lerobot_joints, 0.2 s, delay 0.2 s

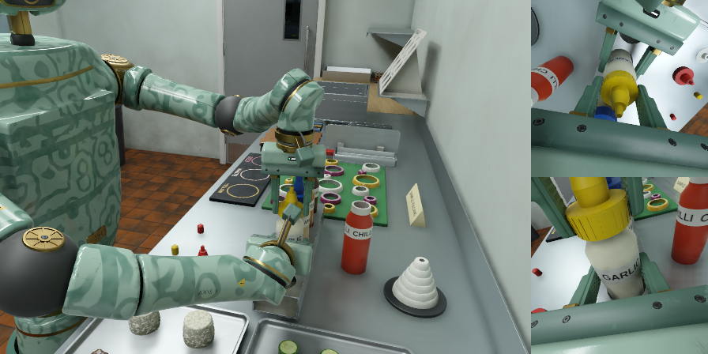R joints 79 21 -96 67 -29 46 -109, 551 56 967, 0 95 -31, 100 0 -1, 52. L joints 82 7 -57 71 123 -147 -148, 550 54 1044, 0 0 -100, -99 -15 0, 46. Torso joints 341. Base. Camera 666 -598 1387, -23 89 -39, 97 26 2
{"right_j1.pos": 79.0, "right_j2.pos": 21.0, "right_j3.pos": -96.5, "right_j4.pos": 66.7, "right_j5.pos": -29.1, "right_j6.pos": 46.1, "right_j7.pos": -108.7, "right_grip.pos": 47, "left_j1.pos": 81.7, "left_j2.pos": 7.4, "left_j3.pos": -57.5, "left_j4.pos": 70.7, "left_j5.pos": 123.2, "left_j6.pos": -146.8, "left_j7.pos": -148.2, "left_grip.pos": 42, "t1.pos": 341.4, "forward.pos": 0.0, "left.pos": 0.0, "turn_left.pos": 0.0}

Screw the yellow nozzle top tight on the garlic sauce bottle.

{"right_j1.pos": 78.9, "right_j2.pos": 21.0, "right_j3.pos": -96.4, "right_j4.pos": 66.6, "right_j5.pos": -29.1, "right_j6.pos": 46.3, "right_j7.pos": -108.8, "right_grip.pos": 42, "left_j1.pos": 79.7, "left_j2.pos": 6.3, "left_j3.pos": -53.9, "left_j4.pos": 70.8, "left_j5.pos": 123.7, "left_j6.pos": -151.0, "left_j7.pos": -163.4, "left_grip.pos": 52, "t1.pos": 341.5, "forward.pos": 0.0, "left.pos": 0.0, "turn_left.pos": 0.0}
